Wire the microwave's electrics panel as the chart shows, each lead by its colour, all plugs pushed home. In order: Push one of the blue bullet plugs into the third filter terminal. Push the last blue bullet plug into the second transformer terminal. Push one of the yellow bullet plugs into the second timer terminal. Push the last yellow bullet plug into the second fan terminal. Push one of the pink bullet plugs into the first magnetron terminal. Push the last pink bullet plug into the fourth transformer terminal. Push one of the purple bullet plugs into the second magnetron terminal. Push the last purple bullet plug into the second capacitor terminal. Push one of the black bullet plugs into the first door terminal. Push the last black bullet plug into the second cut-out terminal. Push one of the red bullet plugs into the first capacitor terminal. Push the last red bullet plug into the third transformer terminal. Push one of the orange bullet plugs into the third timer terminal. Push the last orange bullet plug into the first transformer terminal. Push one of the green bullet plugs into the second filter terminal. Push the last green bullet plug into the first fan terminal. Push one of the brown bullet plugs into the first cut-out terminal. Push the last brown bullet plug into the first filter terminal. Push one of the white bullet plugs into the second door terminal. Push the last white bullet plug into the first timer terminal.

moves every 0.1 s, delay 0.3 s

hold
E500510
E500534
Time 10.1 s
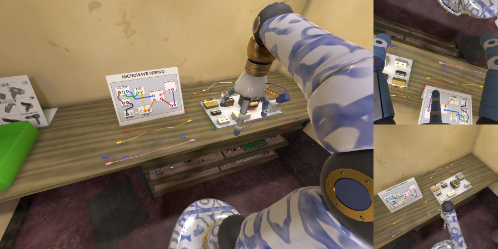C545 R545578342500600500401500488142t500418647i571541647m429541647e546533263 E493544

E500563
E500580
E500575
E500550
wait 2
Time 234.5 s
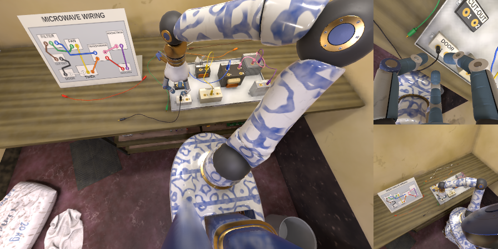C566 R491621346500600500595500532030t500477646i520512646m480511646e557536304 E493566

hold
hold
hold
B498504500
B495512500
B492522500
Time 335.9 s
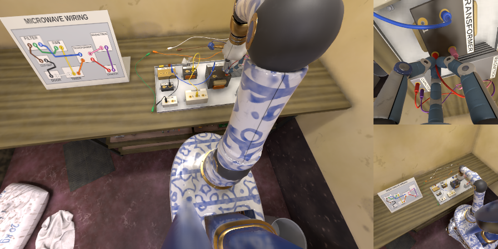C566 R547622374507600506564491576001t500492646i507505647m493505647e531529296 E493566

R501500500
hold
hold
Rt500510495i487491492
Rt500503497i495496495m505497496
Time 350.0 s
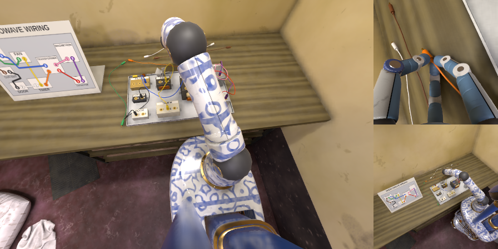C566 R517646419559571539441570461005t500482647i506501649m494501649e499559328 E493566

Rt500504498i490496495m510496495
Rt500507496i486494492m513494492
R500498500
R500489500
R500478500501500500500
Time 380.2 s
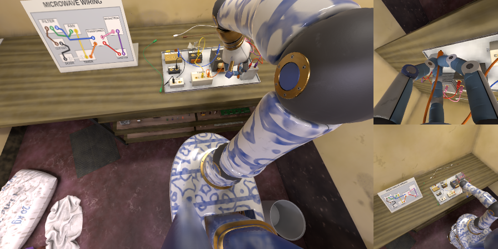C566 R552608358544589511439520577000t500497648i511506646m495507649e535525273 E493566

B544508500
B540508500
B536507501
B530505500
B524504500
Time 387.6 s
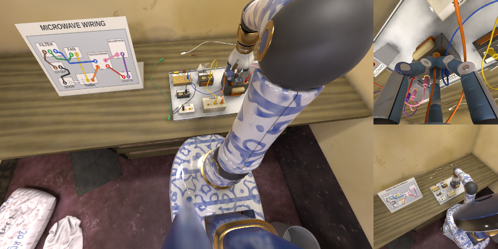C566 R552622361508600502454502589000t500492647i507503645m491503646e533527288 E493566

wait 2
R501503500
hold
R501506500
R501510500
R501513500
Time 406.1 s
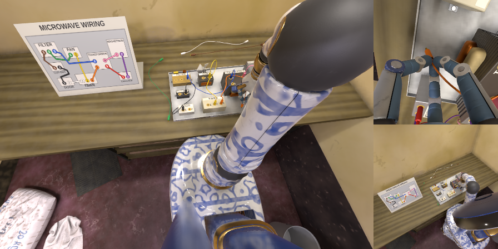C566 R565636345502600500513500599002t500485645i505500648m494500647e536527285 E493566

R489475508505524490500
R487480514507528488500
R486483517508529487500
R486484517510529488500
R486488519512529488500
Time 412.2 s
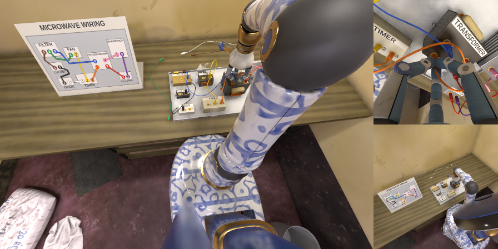C566 R552622361508600502594492534001t500492646i506505646m492506647e533527287 E493566

Ri491494494
Rt500503497i497497496m507495495
Rt500493499i507503499m496501498
R501501500t500487500i513506501m489505499
Rt500486501i514507502m488506500
Ri514506502m491505501
Rt500497501i511505502m496502501
hold
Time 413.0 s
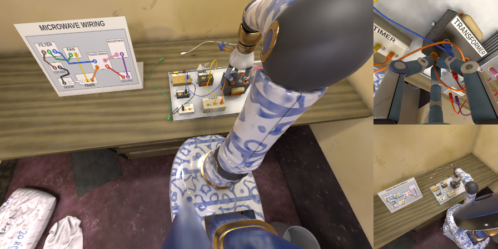C566 R552622361508600502594492534011t500485646i510507644m488507646e533527287 E493566

Rt500501500i506503501
hold
Ri503502501
R500499500i502501501
Ri501500501
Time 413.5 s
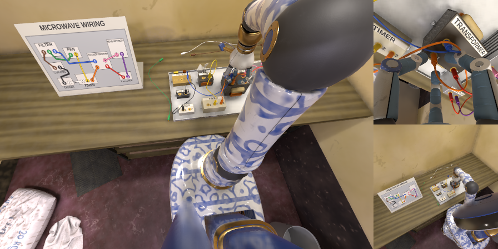C566 R552622361508600502594492534032t500477647i523513647m480511647e533527287 E493566

R500498500i499499500
R500497501
R500496500i499499500
R500494500i499499500
R500492500i499499500
R500491500i499499500
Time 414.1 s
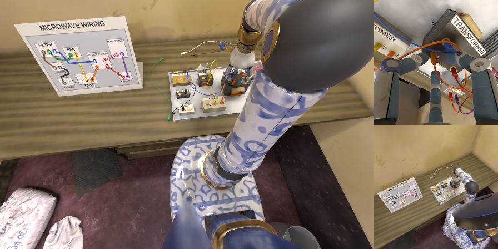C566 R552621361508600502594492534032t500477647i522513647m480511647e534527286 E493566

Ri499499500
R500498500
hold
hold
R500493500500500501500
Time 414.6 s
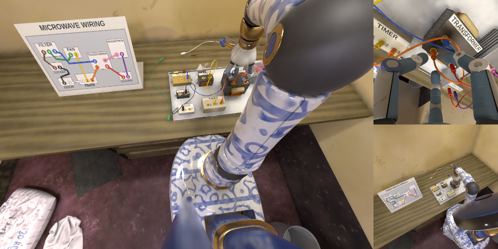C566 R552617361508600502594492534031t500477647i521512647m480511647e534526285 E493566

R500485500
R500478500499500502500
R500474500499500502500
R501474501499500502500
R500479500
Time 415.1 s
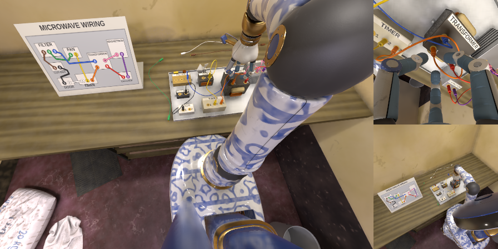C566 R552613361507600502594493534030t500477647i520512647m480511647e534526284 E493566

R500488500500500501500
hold
hold
hold
R492501505500495500500i499499500m501500500
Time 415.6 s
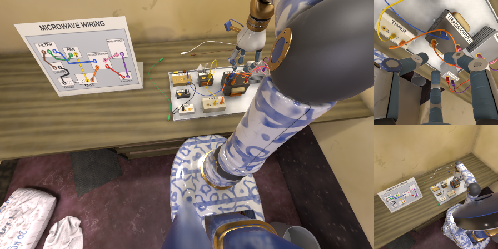C566 R552603361504600501594496534030t500477647i520512647m480511647e535526282 E493566

R483502511500489501500
R472503519501482501500
R465505524502477501500
R457506528502472502500
R453509530503470502500e485506523
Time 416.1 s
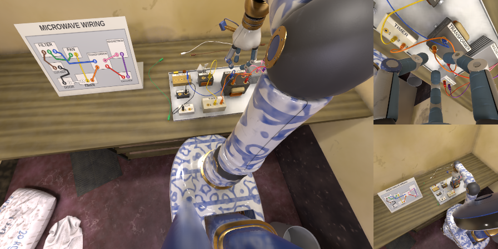C566 R548604364503600502590497544029t500477647i520511647m480511647e534526284 E493566

R453512531503469501500
R453514531504469501500
R454516531504470501500
R454517531504470500500
R453517531505470500500
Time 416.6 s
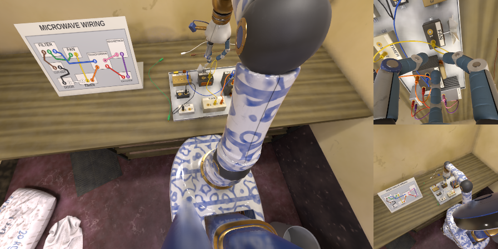C566 R525608379500600506556495583029t500477647i519511647m481511647e528529295 E493566

R453518531505470500500
R455518530505470499500
R455519530505470499500
R455520531505470498500
R455521531505471498500
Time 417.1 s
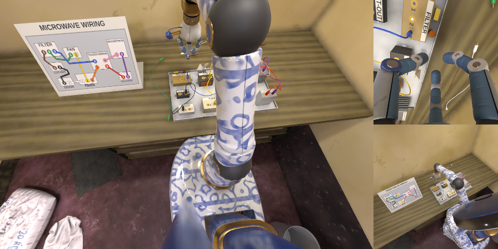C566 R500617396496599511504489599029t500477647i519511647m481511647e519536310 E493566

R455522530505472498500
R456522530505472497500
R459522528504473497500
R465522524503477497500
R477520517501485498500
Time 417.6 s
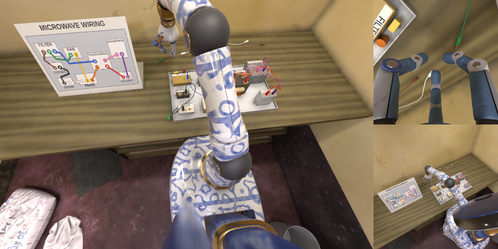C566 R475628412493599515452483586029t500477647i519511647m481511647e510551326 E493566

R488517509499493498500
R496510503499497499500
hold
hold
hold
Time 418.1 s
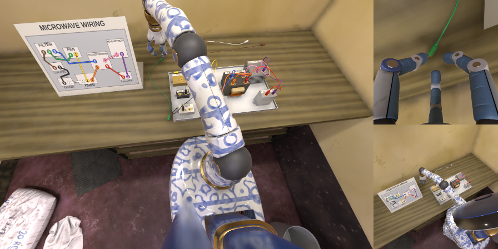C566 R462638421494599514428486568029t500477647i519511647m481511647e501571338 E493566

hold
hold
R500508501500499500500
R500516501
R500520501500499500500
R500518500
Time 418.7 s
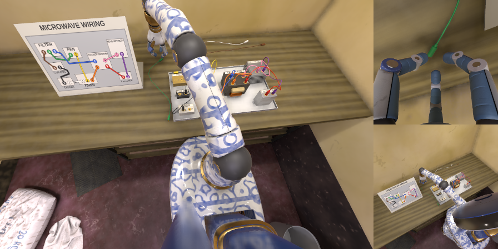C566 R462639421494599514428486568029t500477647i519511647m481511647e501572339 E493566

R500511500
hold
hold
hold
R500502500
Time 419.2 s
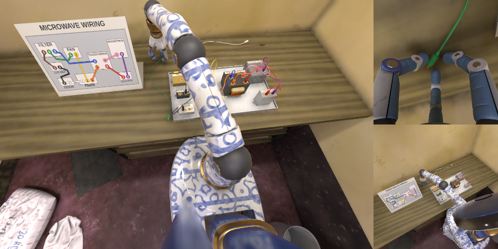C566 R462646421494599514427486567028t500479646i519511647m481511647e501574340 E493566

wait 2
Rt500503501i495497500m505497500
hold
Rt500504501i494497500m505497500
Rt500505500i494497499m505497499
R499502501t500505500i494497500m505497500
Rt500505500i495497500m505497500
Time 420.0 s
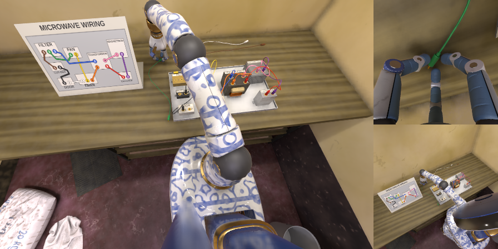C566 R462646421494599514427486567020t500482646i515508647m484509647e501574340 E493566

Rt500499500i500500499m504497500
Rt500502499i495497497m503498498
Rt500506497i491494495m507496495
Ri492495496m506496496
Ri495496497
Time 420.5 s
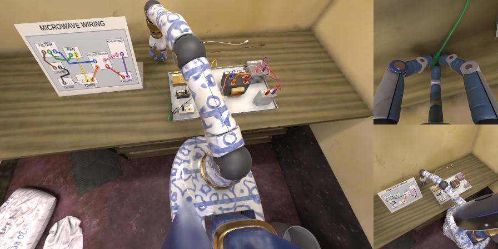C566 R462646421494599514427486567011t500485647i512507647m489507648e501574340 E493566

Ri495496497
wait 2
R504501495499496499500
R508501490496492497500
R512502486494487496500
R513503486492484495500
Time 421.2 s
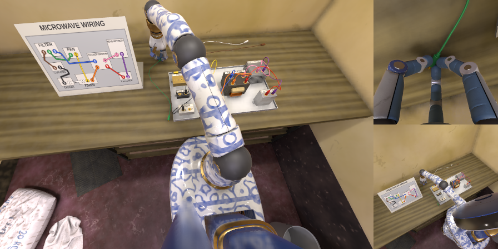C566 R462646421494599514426486566007t500486646i507506646m491506646e501574340 E493566

R512504486492485495500
R510504489494489496500
R507504493496494498500t500506498i495494497m506495497
Rt500507497i494493496m507494496
hold
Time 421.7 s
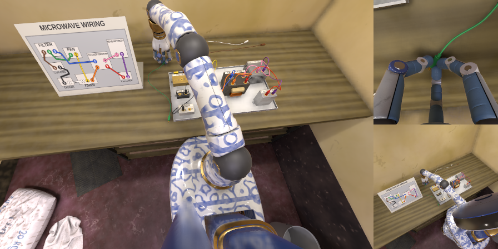C566 R468647414499600503412498548006t500487646i506507645m492507645e503573340 E493566

hold
hold
hold
hold
hold
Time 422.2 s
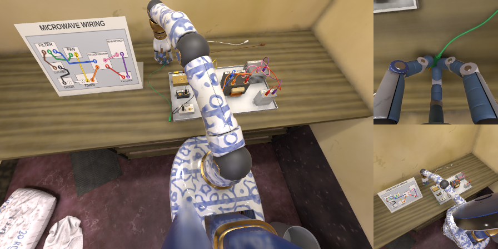C566 R469647413500600501411499545006t500487646i506507645m492507645e503573340 E493566

Rt500506497i495493496m506494496
Rt500500499i502498499m499498499
Rt500492500i511503501m491503501
Rt500489501i515505502m487505502
Rt500490501i516505503m486506503
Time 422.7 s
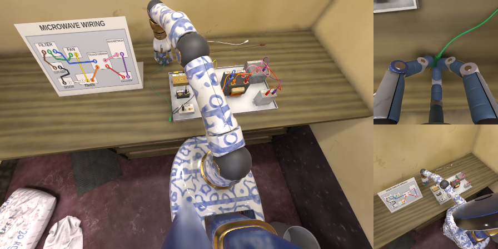C566 R469647413500600501411499545006t500487646i506507645m492507645e503573340 E493566

Rt500491502m490504502
Rt500493501i507503501m492503501
Rt500494501i505502501m494503501
Ri505502501m495502501
R500502499i503502501
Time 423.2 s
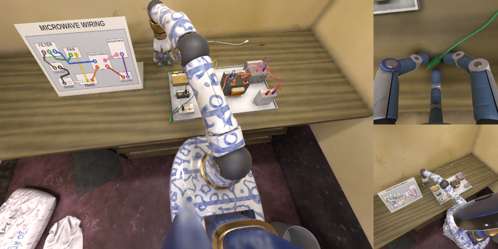C566 R469647413500600501411500545029t500478646i520511646m481511646e503573340 E493566

R500499499t500503499i496498499m504498499
R500493500t500508498i490495497m509495497
R500486500t500512496i485492494m515492494
R500483500501499500500i489494495m511494495
R500482500501499501500t500494502i508504503m493504503
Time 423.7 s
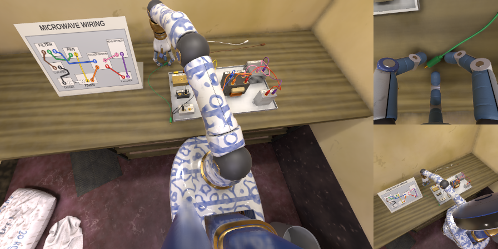C566 R469647413500600500411500545031t500476646i520512646m479512646e503573340 E493566

R500481499501500501500
R500481500502500501500t500492503
R500481500
R500486500501500500500
R500493500
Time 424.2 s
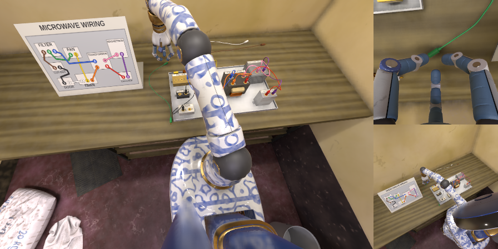C566 R469637413499600502411498545027t500477646i519511646m482511645e504570339 E493566

hold
hold
R500496493
R499491486
R499485476
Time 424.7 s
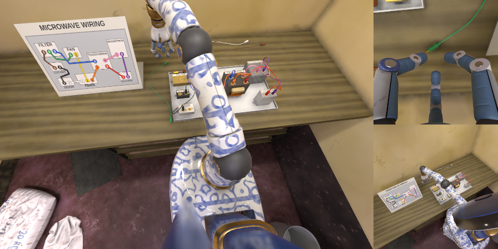C566 R469633413499600503411498545032t500476646i521512646m479512646e504567337 E493566

R498482470
R498480467
R498480469
R499484476
R499490484
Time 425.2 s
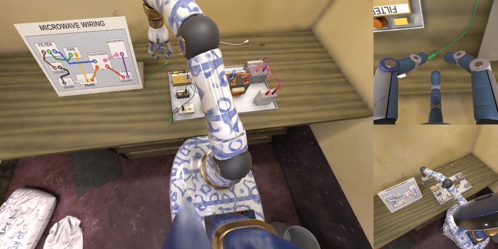C566 R468626402499600504411497545032t500476646i521512646m479512646e506556330 E493566

R499495491
R500498497
hold
hold
hold
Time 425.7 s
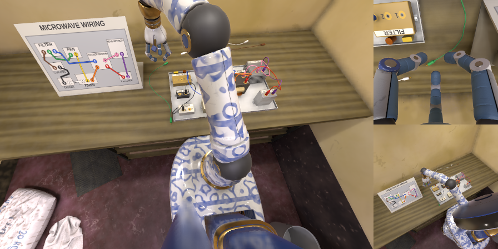C566 R468620393499600504411497545032t500476646i521512646m479512646e508547321 E493566

B496494500
B488484500
B481474500
B476469499
B475468499
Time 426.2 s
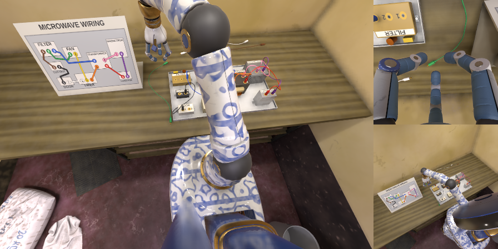C566 R468621393499600503411498545032t500476646i521512646m479512646e508547321 E493566

B478471499
B485479500
B493490500
hold
hold
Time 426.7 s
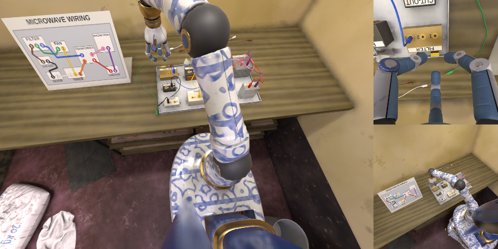C566 R468620393499600503411497545032t500476646i521512646m479512646e507547322 E493566

hold
hold
hold
R499495494501497499500
R498491486503493498500
R496492472506486495500
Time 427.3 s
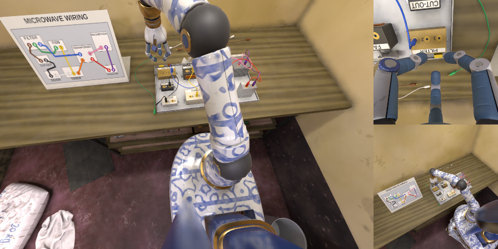C566 R468620393499600503411497545032t500476646i521512646m479512646e508547321 E493566

R494495461509479492500
R492497451510475489500
R492498448509473487500
R492499448509473486500
R492499447508473485500
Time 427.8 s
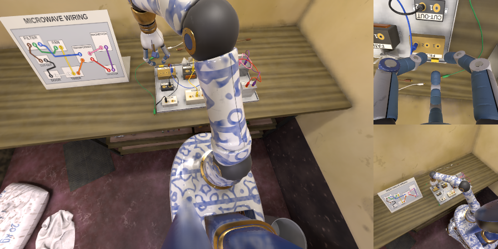C566 R466618383504599512404501526032t500476646i521512646m479512646e510539310 E493566

R492500446507474483500
R492501447506475482500
R492502447506476481500
R492505448505476480500
R492513453504477479500
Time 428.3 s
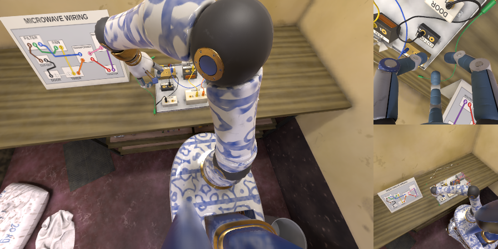C566 R463617355518592534405526480032t500476646i521512646m479512646e513530290 E493566

R494522461503478478500
R496534475502480479500
R498542489502483481500
R500537497501488485500
R500526499500492490500
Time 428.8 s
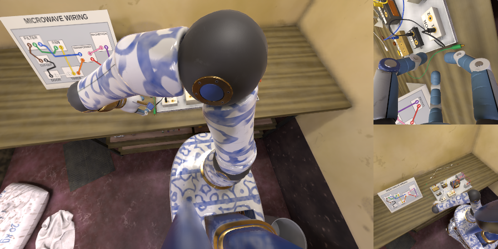C566 R459622331531579553437559449032t500476646i521512646m479512646e507530284 E493566

R500513499500496496500
hold
hold
hold
hold
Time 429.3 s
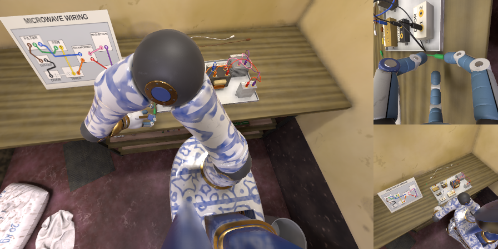C566 R459638328537570562465572440032t500476646i521512646m479512646e493537288 E493566

R503503507
R506507514
R507511517500499500500
R506513515
R504515510
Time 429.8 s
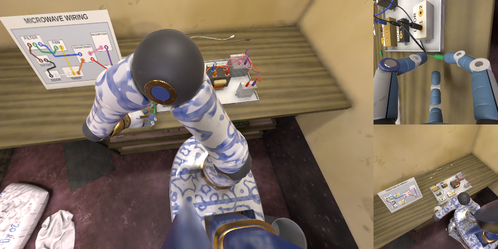C566 R459639330536570562464572440032t500476646i521512646m479512646e494537288 E493566

R502514504
R500508501
R500503500
Ri500501501
Ri499502501m500502501
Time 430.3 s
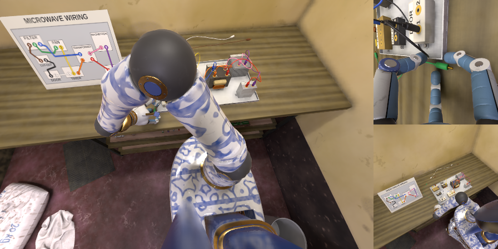C566 R461645335536570562465572440032t500476646i521511646m479511646e491540292 E493566

Rt500502500i498501501m501501501
Rt500504500i496500500m503500501
Rt500504500i495499500m504499500
Rt500504500i495499500m504499500
Rt500504500i500502500m504499500
Rt500504500m504499500
Rt500504500m504498500
R500500500t500504500m504498500
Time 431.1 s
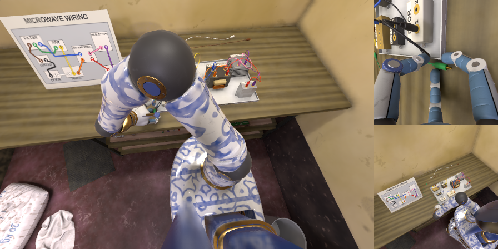C566 R461646335536570562465572440024t500480646i518509647m483509646e491540292 E493566

Rt500504500m504498500
Rt500504500m504498500
Rt500504500m504498500
Rt500505500m504498500
Rt500505500m502499500
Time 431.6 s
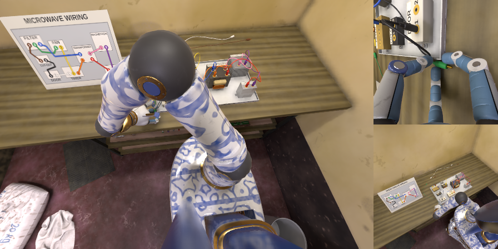C566 R461646335536570562465572440016t500487646i519509646m488507646e491540292 E493566

Rt500505500m500500499
Rt500505500m500500499
Rt500503500
Rt500503498i496499499m506497498
Rt500505496i493497497m509495496
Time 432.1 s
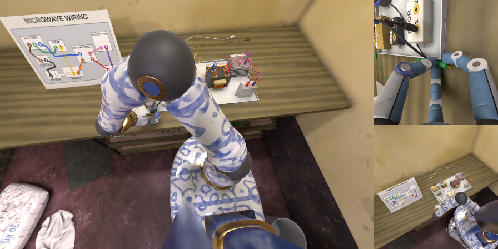C566 R461646335536570562465572440010t500493647i519509646m491505647e491540292 E493566

hold
Rt500506497i494497498
hold
hold
hold
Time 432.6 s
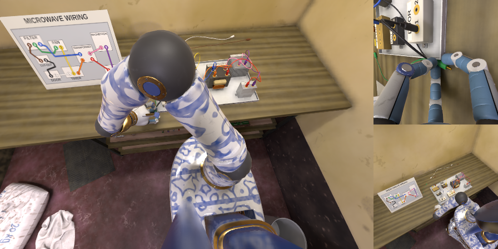C566 R461646335536570562465572440007t500494646i517509645m492504646e491540292 E493566

R491500502500499500500
R481500505500497500500
R472500507499495500500
R469500508499492500500i495498498m508495496
R467500507500491501500t500506497i495498498m509494495
